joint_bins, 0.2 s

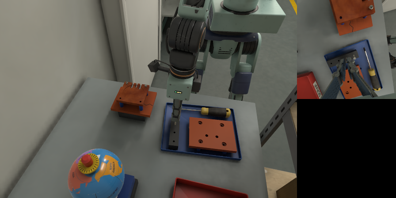R joints 32 45 11 94 -12 41 80, 518 -223 83, 1 -1 -100, -99 10 -1, 8. Torso joints 396. Base. Camera 902 -241 589, -65 -12 -75, -14 99 -3

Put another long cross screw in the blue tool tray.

128 128 128 128 128 128 128 33 128 128 128 128
